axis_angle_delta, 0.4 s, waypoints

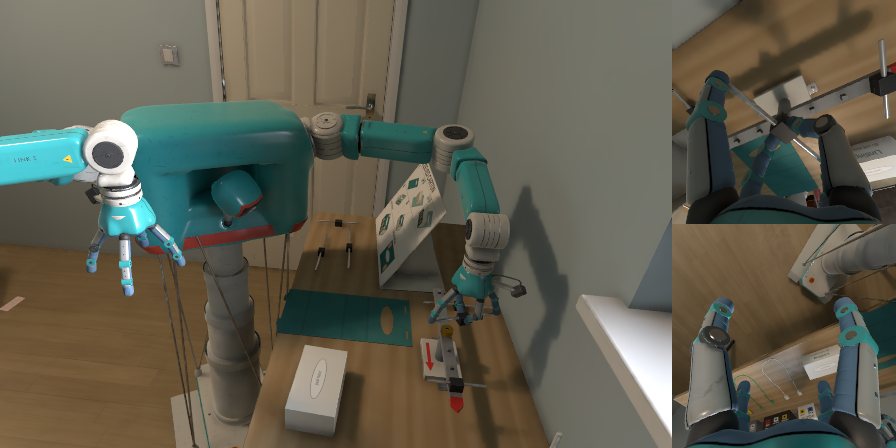R 338 -199 332, -1 0 -100, 20 98 0, 126, tips 0 -73 123, 72 0 123, 0 72 123, -72 0 123. L 499 425 161, -1 0 -100, 99 -17 -1, 13, tips 0 13 122, 76 0 121, 0 -14 123, -77 0 121. Base. Camera 1049 -148 780, -79 37 -49, 39 92 5

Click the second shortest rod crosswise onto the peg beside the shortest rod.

right position: 0.0 0.0 0.0
left position: 5.2 -5.7 -1.4; rotation: -0.01 -0.01 -1.00 19.4; gripper: 0.0; thumb: 0.0 -2.9 -2.3; index: -0.2 0.0 0.1; middle: 0.0 4.1 -4.3; ring: 0.2 0.0 0.1
base: 0.0 0.0 0.0
